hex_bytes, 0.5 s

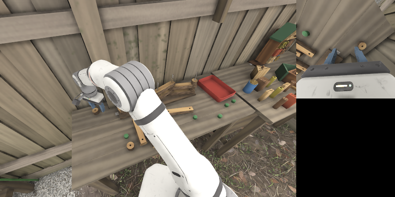R -292 582 448, 0 100 0, -93 0 36, 58. Base. Head 16 48. Camera 713, 0 74 67, 100 0 0

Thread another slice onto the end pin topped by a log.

68FB84A3E8137FF79A79B800800800800800
